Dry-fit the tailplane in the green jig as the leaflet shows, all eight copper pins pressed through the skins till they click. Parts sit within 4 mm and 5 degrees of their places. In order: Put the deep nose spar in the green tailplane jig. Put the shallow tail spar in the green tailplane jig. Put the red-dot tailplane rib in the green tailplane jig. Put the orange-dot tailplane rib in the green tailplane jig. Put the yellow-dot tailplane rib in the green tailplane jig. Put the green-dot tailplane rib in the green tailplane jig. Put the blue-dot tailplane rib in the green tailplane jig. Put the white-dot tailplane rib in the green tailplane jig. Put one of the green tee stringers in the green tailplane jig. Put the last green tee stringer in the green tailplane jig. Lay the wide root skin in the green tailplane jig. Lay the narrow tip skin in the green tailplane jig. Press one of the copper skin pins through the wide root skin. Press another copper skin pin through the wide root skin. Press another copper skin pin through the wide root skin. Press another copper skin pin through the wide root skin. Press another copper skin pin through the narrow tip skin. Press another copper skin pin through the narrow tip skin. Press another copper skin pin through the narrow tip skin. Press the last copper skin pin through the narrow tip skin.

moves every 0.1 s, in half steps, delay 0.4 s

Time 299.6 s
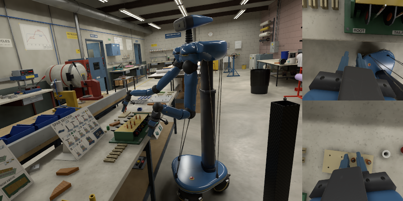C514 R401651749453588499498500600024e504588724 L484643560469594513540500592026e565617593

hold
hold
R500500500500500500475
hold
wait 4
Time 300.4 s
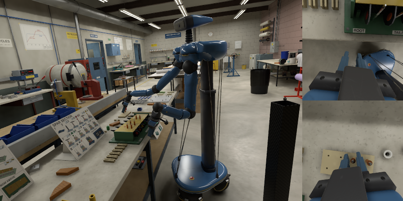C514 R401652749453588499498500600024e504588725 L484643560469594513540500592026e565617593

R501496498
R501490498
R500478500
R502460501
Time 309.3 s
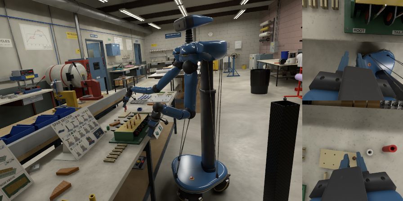C514 R404640759453588499498500600024e506588729 L484643560469594513540500592026e565617593

R499538502
R500530500
R500518500
R500510500
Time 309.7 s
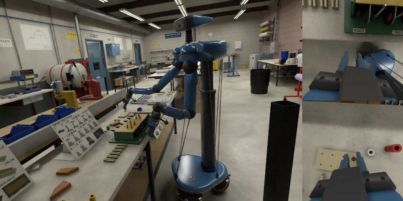C514 R404646760453588499498500600024e505588729 L484643560469594513540500592026e565617593

R500504500
hold
hold
hold
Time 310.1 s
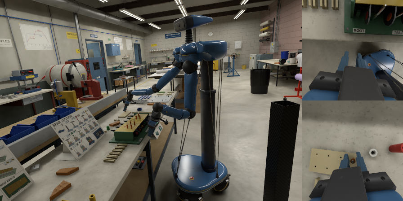C514 R404652760453588499498500600024e504587730 L484643560469594513540500592026e565617593

hold
R502498501500500500475
hold
R500500500
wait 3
R501496498
R501490498
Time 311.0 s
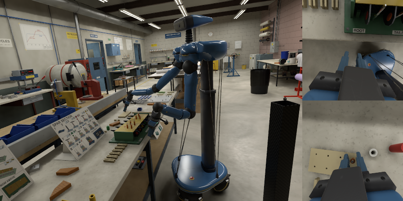C514 R404653760453588499498500600024e504586730 L484643560469594513540500592026e565617593

R500478500
R500460500
R505444494
R511436483
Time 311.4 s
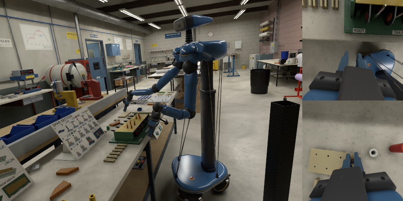C514 R404653760453588499498500600012e504587730 L484643560469594513540500592026e565617593

R523442463
R534458438
R545474421
R551484410
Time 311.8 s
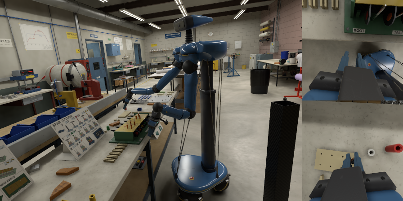C514 R404644759453588499498500600012e506588729 L484643560469594513540500592026e565617593

R554488406
R554490406
R554490406
R554490406
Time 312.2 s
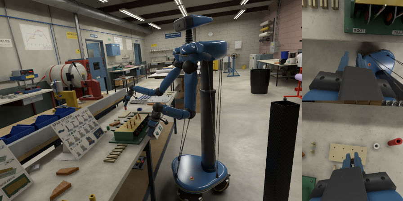C514 R411635747453588499498500600012e513597722 L484643560469594513540500592026e565617593

R555490404
R555490404
R555490404
R554488406
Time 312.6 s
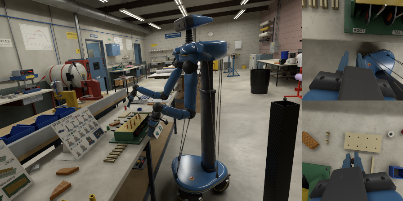C514 R423632727453588499498500600012e525606712 L484643560469594513540500592026e565617593

R551488406
R553490404
R555490404
R554488406
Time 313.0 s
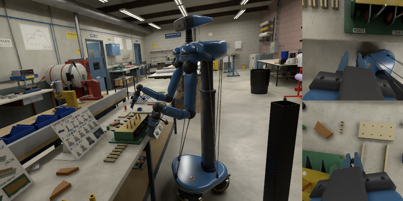C514 R435629706453588499498500600012e535611704 L484643560469594513540500592026e565617593

R553488407
R553488407
R550494415
R540504430
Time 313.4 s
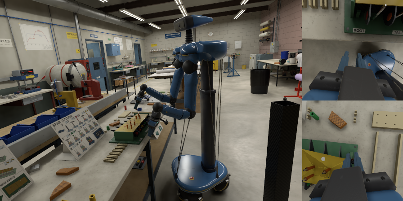C514 R447627685453588499498500600012e543614699 L484643560469594513540500592026e565617593

R529516452
R515528474
R506532489
R502524497
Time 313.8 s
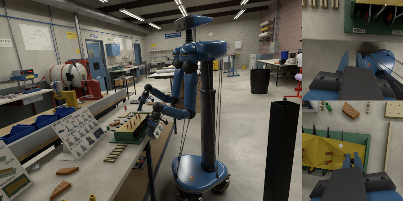C514 R459624666453588499498500600012e548615695 L484643560469594513540500592026e565617593

R500512500
hold
hold
hold
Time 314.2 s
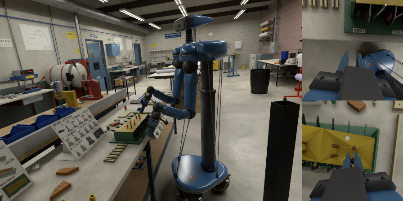C514 R463630658453588499498500600012e551615694 L484643560469594513540500592026e565617593

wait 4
R500504500
R498510499502500501500
R498518499
R498526499
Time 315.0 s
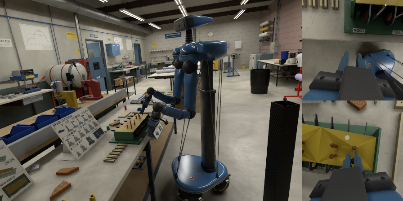C514 R463631658453588499498500600012e552615695 L484643560469594513540500592026e565617593

R500534500
R502544501
R502544501
R502534501
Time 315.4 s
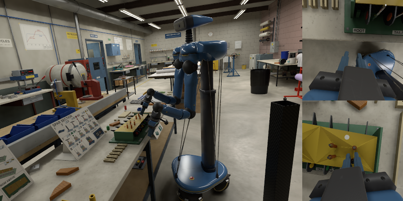C514 R462634658453588500498499600012e553616695 L484643560469594513540500592026e565617593

R502532501
hold
R502534501502500494500
hold
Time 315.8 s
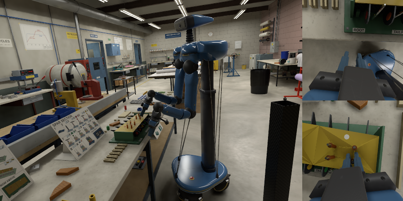C514 R462637658450587499498500600012e554616696 L485643560468594513540500592026e565617593

R502532501
hold
hold
R497502500501500496512
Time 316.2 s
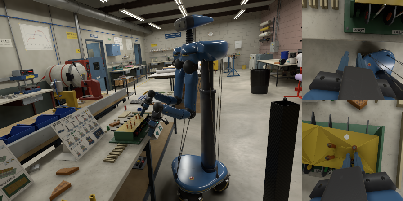C514 R462637658450587500499500600012e554616696 L485643560468594513540500592026e565617593

R499502502502500494500
hold
R502498501
R503490500
R503482500
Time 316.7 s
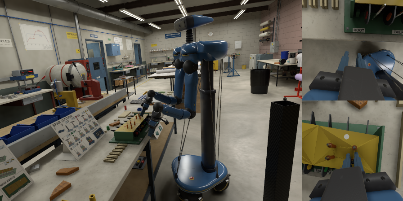C514 R462637658452588500499499600012e554616696 L485643560469594513540500592026e565617593

R501466498
R502450491
R511444476499502502500
R520444460499502504500
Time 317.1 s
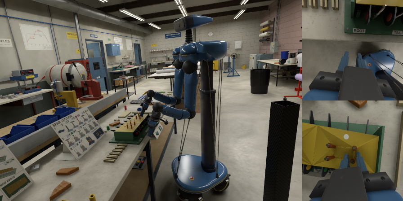C514 R462636658453588500499499600024e553616695 L484643560469594513540500592026e565617593

R532452441500502507500
R540462427500502510500
R541470426500502510500
R536476432500504507500
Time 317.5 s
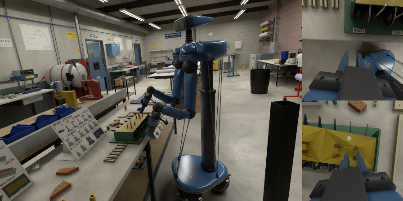C514 R463627656452588500499499600024e550615693 L484643560469594513540500592026e565617593

R526482449499502504500
R516490469498500503500
R507496488499500502500
hold
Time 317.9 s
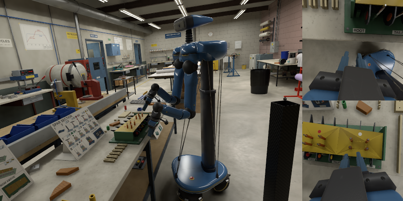C514 R471618641446584501501499600024e550614686 L484643560469594513540500592026e565617593

hold
hold
hold
hold
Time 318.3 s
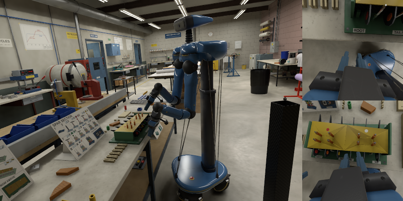C514 R475615634444583501502500600024e550613683 L484643560469594514540500592026e565617593

hold
hold
hold
hold
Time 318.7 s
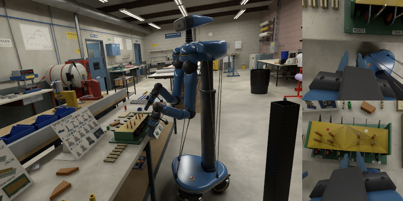C514 R475615634444583501502500600024e550613683 L484643560469594513540500592026e565617593

hold
hold
hold
hold
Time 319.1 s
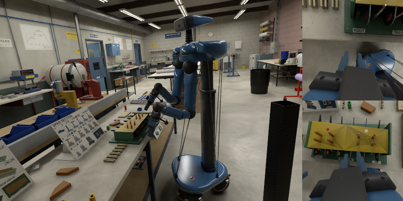C514 R475615634444583501502500600024e550613683 L484643560469594513540500592026e565617593

done
